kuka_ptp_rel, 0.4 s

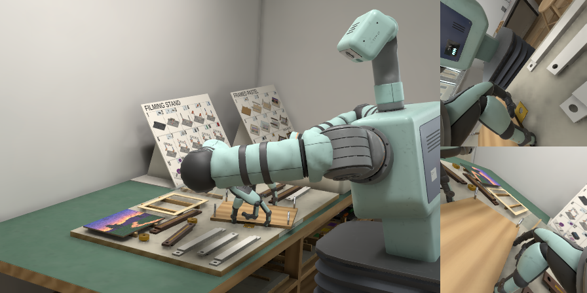R joints 68 72 -70 128 60 -61 94, 470 -147 27, -6 22 -97, 97 23 -1, 46, tips 9 -5 103, 16 79 105, 5 29 79. L joints 82 41 -72 95 146 -97 -79, 411 30 26, 5 -23 -97, 98 18 1, 43, tips 14 3 104, 16 -26 74, 2 -81 106. Torso joints 177. Base. Camera -310 1445 560, 49 -85 -20, -86 -51 4

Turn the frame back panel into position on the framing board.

R: PTP_REL {A1 0.29, A2 0.59, A3 0.10, A4 -0.14, A5 0.72, A6 0.50, A7 -0.76}
R: GRIP(44.6)
L: PTP_REL {A1 0.02, A2 0.75, A3 0.13, A4 0.66, A5 0.36, A6 -0.17, A7 0.08}
L: GRIP(42.3)
